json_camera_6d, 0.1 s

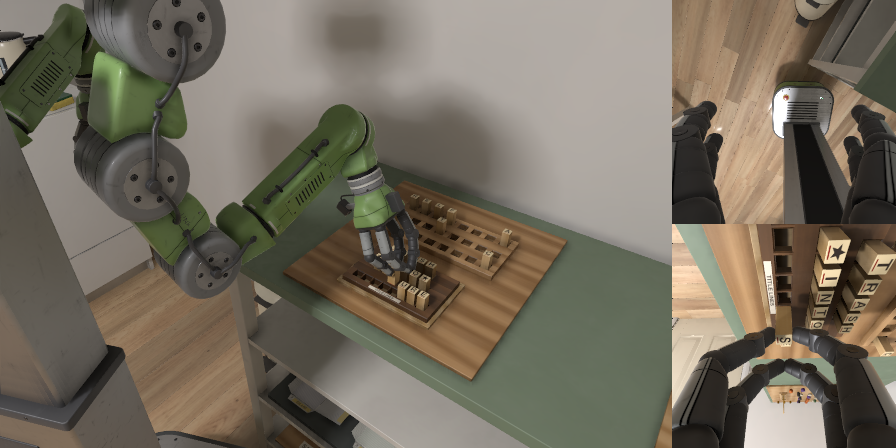R 114 72 865, 39 88 26, 63 -46 62, 12, tips 18 -13 147, 18 14 147, -18 6 146, -18 -6 146. L -455 -137 1012, 2 81 58, 97 13 -21, 126, tips 18 74 147, 18 -74 147, -18 -74 147, -18 74 147. Base. Camera 665, -2 -81 -58
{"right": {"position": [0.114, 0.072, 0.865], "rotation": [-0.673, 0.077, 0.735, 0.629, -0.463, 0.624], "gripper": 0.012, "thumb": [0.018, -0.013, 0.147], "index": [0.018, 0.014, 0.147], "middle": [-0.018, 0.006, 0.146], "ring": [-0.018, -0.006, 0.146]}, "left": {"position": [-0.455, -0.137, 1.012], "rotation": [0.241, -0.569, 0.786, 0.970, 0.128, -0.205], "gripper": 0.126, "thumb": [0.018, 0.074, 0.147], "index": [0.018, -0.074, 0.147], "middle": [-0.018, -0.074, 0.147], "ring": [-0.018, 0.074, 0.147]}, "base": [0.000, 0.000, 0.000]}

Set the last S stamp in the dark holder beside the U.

{"right": {"position": [0.117, 0.084, 0.874], "rotation": [-0.673, 0.078, 0.736, 0.630, -0.461, 0.625], "gripper": 0.000, "thumb": [0.018, -0.007, 0.144], "index": [0.019, 0.004, 0.144], "middle": [-0.018, -0.001, 0.143], "ring": [-0.018, 0.001, 0.143]}, "left": {"position": [-0.454, -0.137, 1.013], "rotation": [0.242, -0.569, 0.786, 0.970, 0.128, -0.205], "gripper": 0.126, "thumb": [0.018, 0.074, 0.147], "index": [0.018, -0.074, 0.147], "middle": [-0.018, -0.074, 0.147], "ring": [-0.018, 0.074, 0.147]}, "base": [0.000, 0.000, 0.000]}
